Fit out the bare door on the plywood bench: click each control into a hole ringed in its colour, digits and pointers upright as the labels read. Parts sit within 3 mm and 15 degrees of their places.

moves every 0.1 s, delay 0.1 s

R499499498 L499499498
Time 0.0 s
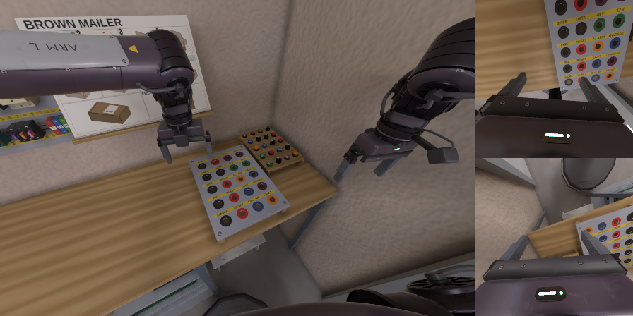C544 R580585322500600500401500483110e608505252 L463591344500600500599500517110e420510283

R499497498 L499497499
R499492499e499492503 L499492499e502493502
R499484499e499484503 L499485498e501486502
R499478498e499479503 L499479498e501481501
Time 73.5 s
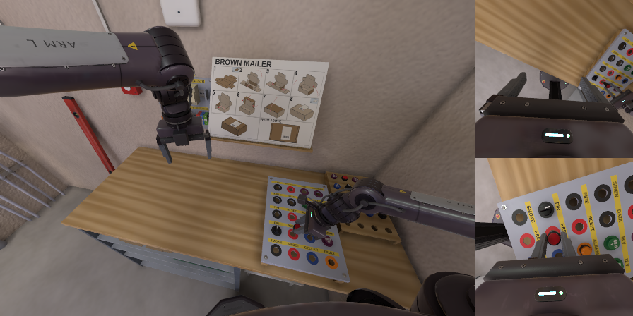C544 R556658318469594513538500592028e627559264 L463590344500600500599500517110e420510282

hold
hold
hold
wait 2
R499499499
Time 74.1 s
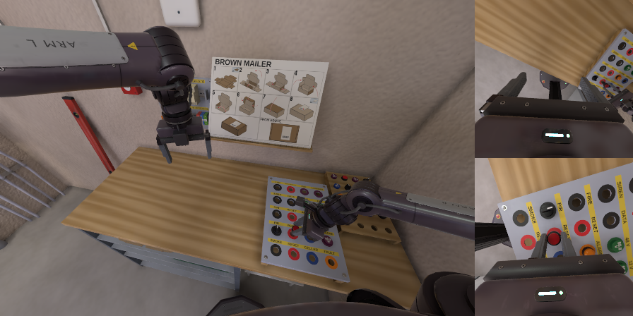C544 R556659318468594513538500593028e627559264 L463589344500600500599500517110e420510282

hold
R499499499500499500500
hold
R499499499500500500500
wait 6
R500500498
hold
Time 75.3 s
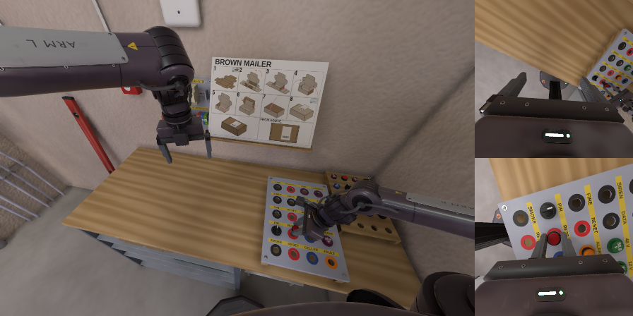C544 R555659318468594513537500593028e627559264 L463589344500600500599500517110e420510282

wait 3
R499499499
hold
hold
R499503499
R499507499
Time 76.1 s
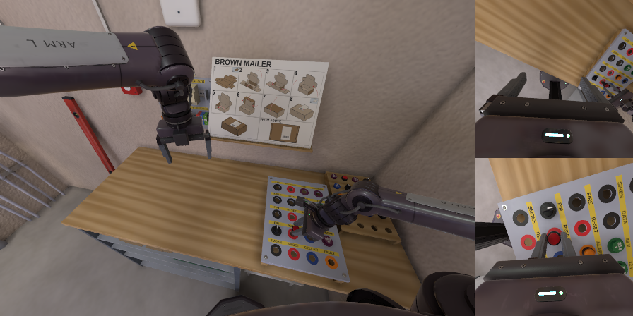C544 R556660318468594513537500593028e627559264 L463589344500600500599500517110e420510282

R499509499
R499510499
R500512499
R499513499
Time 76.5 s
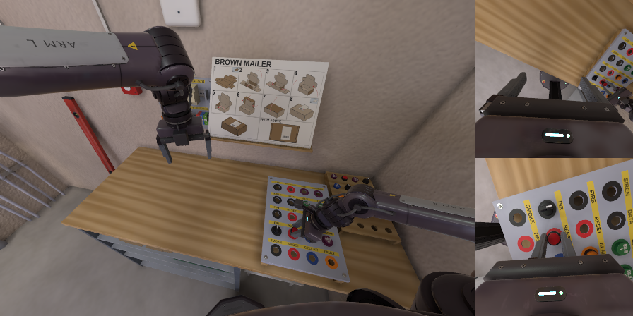C544 R556665318468594513537500593028e626561267 L463589344500600500599500517110e420510282

R499514498
R499513499
R500511499
R499510499
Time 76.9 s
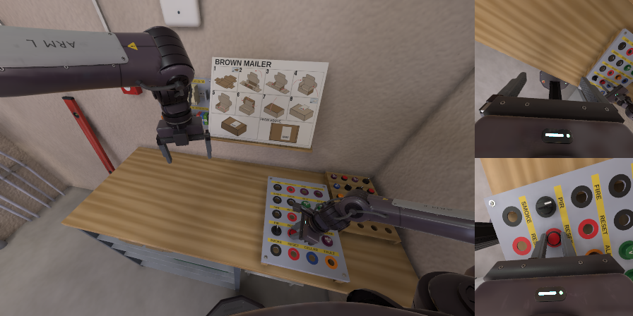C544 R556670318468594513537500593028e626562269 L463589344500600500599500517110e420510282

R499511499
hold
hold
hold
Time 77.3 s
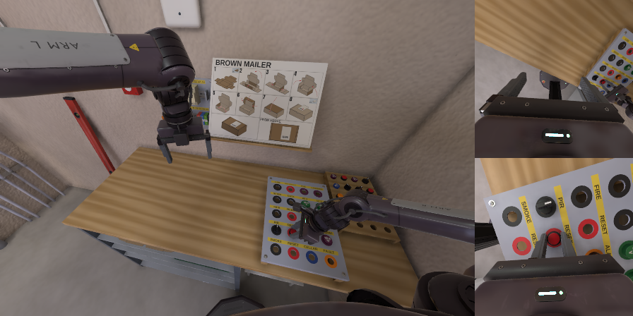C544 R556670319468594513537500593028e626563270 L463590345500600500599500517110e421510284

R499506498
R499501498
R499499499
R499498499
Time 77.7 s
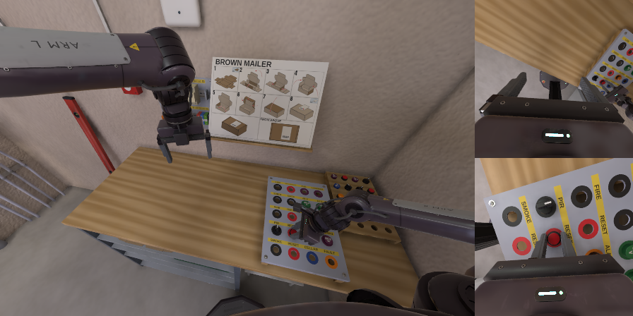C544 R556669318468594513537500593028e626562268 L463590345500600500599500517110e421510282

R499497499
hold
hold
R499499499
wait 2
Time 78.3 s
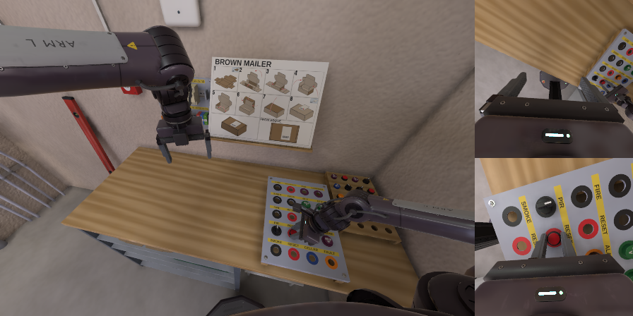C544 R556669318468594513537500593028e626562269 L463589344500600500599500517110e420510282

hold
R499499498500500500513
hold
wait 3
R500499499
